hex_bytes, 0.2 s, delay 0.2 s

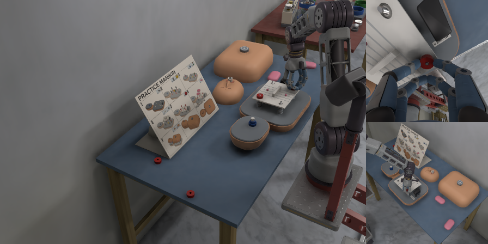R 480 988 1563, 8 98 -18, 93 -1 37, 23, tips 18 -19 146, 18 20 146, -18 5 141, -18 -5 142. Base. Camera 1108, -3 60 80, 100 5 0

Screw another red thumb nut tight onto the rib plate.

8127B27FD8F480DCCBEF5800800800800800800800800800800800800800800800
